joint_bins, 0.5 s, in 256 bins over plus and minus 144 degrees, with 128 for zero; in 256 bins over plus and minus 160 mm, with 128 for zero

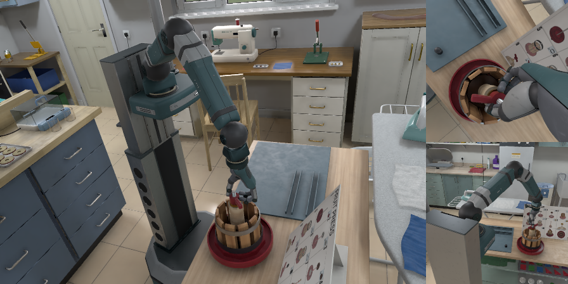R joints 24 54 83 43 -51, 541 -228 1006, -53 -28 -80, 71 37 -60, 20, tips 17 39 124, 23 70 100, 5 78 105. Torso joints 822. Base. Camera 1038 -834 1699, -57 63 -53, 79 59 -14

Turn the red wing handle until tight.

128 128 128 128 131 11 125 132 126 128 128 128 128 128 128 128 128 128 128
